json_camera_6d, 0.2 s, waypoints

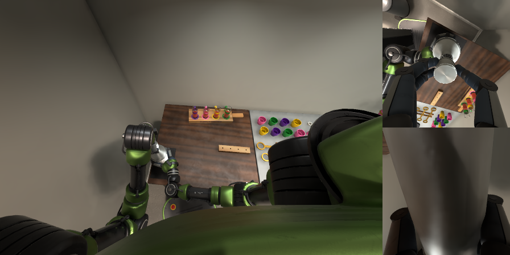R -202 139 810, -73 -59 34, -68 63 -37, 38, tips 0 -27 143, 12 27 144, -12 29 144. L -176 83 660, 0 50 87, -26 -84 48, 28, tips 0 23 144, 12 -22 146, -12 -23 146. Base. Head -15 60. Camera 885, 0 -50 -87
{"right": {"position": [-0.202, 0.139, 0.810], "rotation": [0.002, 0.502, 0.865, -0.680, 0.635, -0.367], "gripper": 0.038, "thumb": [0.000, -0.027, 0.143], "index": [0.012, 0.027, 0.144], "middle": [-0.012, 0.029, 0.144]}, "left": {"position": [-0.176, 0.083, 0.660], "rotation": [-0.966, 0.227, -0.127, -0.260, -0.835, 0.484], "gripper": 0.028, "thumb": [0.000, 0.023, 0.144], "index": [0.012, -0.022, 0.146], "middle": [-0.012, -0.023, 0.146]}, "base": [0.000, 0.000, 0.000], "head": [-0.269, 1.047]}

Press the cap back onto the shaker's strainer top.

{"right": {"position": [-0.202, 0.138, 0.810], "rotation": [0.005, 0.504, 0.864, -0.680, 0.635, -0.366], "gripper": 0.023, "thumb": [0.000, 0.013, 0.121], "index": [0.012, -0.003, 0.135], "middle": [-0.012, 0.010, 0.140]}, "left": {"position": [-0.178, 0.083, 0.665], "rotation": [-0.966, 0.227, -0.128, -0.259, -0.796, 0.546], "gripper": 0.014, "thumb": [0.000, -0.017, 0.121], "index": [0.012, 0.010, 0.131], "middle": [-0.012, 0.011, 0.130]}, "base": [0.000, 0.000, 0.000], "head": [-0.268, 1.047]}
